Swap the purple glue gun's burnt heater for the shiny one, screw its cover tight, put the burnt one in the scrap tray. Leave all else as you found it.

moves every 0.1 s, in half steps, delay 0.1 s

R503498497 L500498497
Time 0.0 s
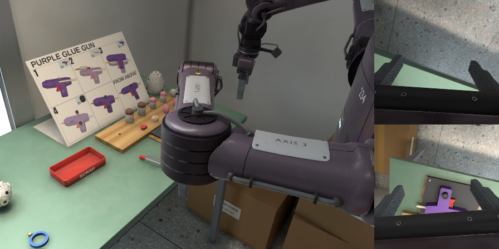C533 R554629508500600500470500405110e623533498 L508649417500600500470500405110e504567345

L500500497
L503500497
Re493494504 Le501496504
Re491490505 Le501492504
R502500496e489490506 L500500497e501492504
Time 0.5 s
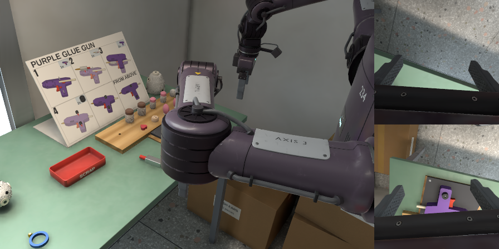C533 R554629508500600500470500405110e623533498 L508649417500600500470500405110e504567345

Re489490506 Le502492506
Re488486507 Le502488506
Re488482507 Le502486506
Re486480509 Le502484506
R503500497e486480509 Le505484506
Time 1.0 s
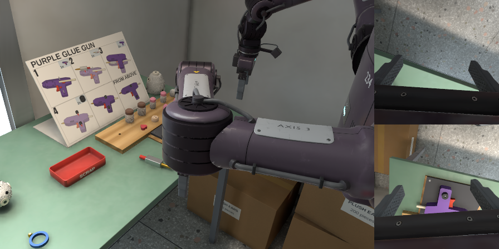C533 R554629508500600500470500405110e622529500 L508649417500600500470500405110e505564346

Re486480509 Le505482506
Re486480509 Le505482506
Re484478508 Le506482508
Re484476508 Le506482508
Re482474507 Le506480508
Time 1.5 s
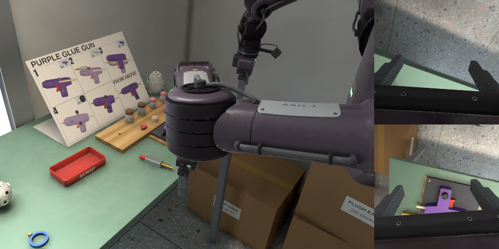C533 R554629508500600500470500405110e619523502 L508649417500600500470500405110e505559347

Re482476507 Le508482509
Re479474507 Le508482509
Re478472505 Le508480509
Re478474505 Le508480509
Re478474505 Le509482511
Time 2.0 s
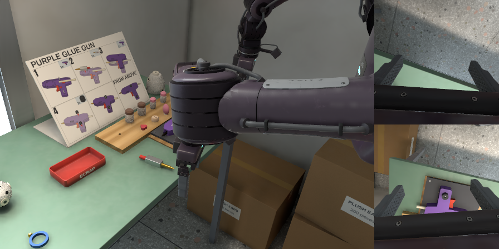C533 R554629508500600500470500405110e615516504 L508650417500600500470500405110e507553348

R503496497e475472505 Le510482510
Re471470503 Le512480511
Re470468501 Le512480511
Re471472503 Le512480511
Re476478502 Le512484511
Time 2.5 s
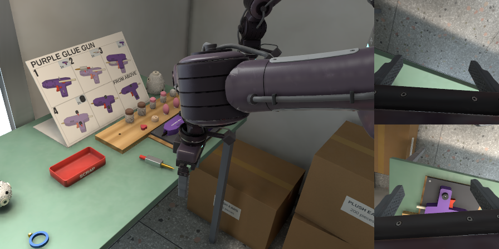C533 R554629508500600500470500405110e609508505 L508650417500600500470500405110e509548350

R503496497e477482501 Le509486511
Re482486500 Le508490509
Re484490500 L503496497e506492508
Re487492500 Le505494506
L500496497
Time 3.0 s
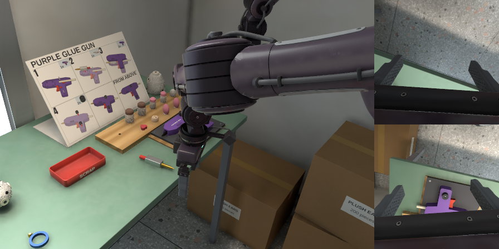C533 R554629508500600500470500405110e605504505 L508650417500600500470500405110e511544352

hold
hold
hold
R502496499501502502500
R498498501501504504500
R497500503502506506500
